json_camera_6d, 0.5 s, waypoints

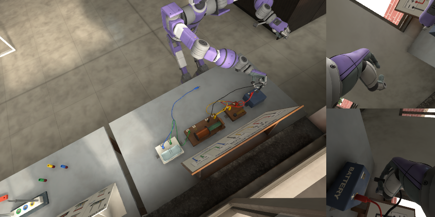R 643 -131 1163, 20 98 4, 98 -20 -7, 1, tips 18 34 106, 19 57 108, 6 45 63, -11 44 55. L 792 -464 1167, 67 54 51, -21 -52 83, 13, tips 17 -27 106, 17 -68 108, 6 -43 74, -10 -40 66. Base. Camera 1158, -12 -45 -88
{"right": {"position": [0.643, -0.131, 1.163], "rotation": [0.061, -0.049, 0.997, 0.977, -0.201, -0.070], "gripper": 0.001, "thumb": [0.018, 0.034, 0.106], "index": [0.019, 0.057, 0.108], "middle": [0.006, 0.045, 0.063], "ring": [-0.011, 0.044, 0.055]}, "left": {"position": [0.792, -0.464, 1.167], "rotation": [-0.710, 0.661, 0.243, -0.206, -0.525, 0.826], "gripper": 0.013, "thumb": [0.017, -0.027, 0.106], "index": [0.017, -0.068, 0.108], "middle": [0.006, -0.043, 0.074], "ring": [-0.010, -0.040, 0.066]}, "base": [0.000, 0.000, 0.000]}

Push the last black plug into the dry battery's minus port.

{"right": {"position": [0.645, -0.121, 1.183], "rotation": [0.060, -0.066, 0.996, 0.975, -0.212, -0.073], "gripper": 0.000, "thumb": [0.018, 0.038, 0.104], "index": [0.020, 0.051, 0.106], "middle": [0.006, 0.045, 0.063], "ring": [-0.011, 0.044, 0.055]}, "left": {"position": [0.792, -0.464, 1.167], "rotation": [-0.710, 0.661, 0.243, -0.206, -0.525, 0.826], "gripper": 0.014, "thumb": [0.017, -0.026, 0.107], "index": [0.017, -0.068, 0.108], "middle": [0.006, -0.043, 0.074], "ring": [-0.010, -0.041, 0.064]}, "base": [0.000, 0.000, 0.000]}
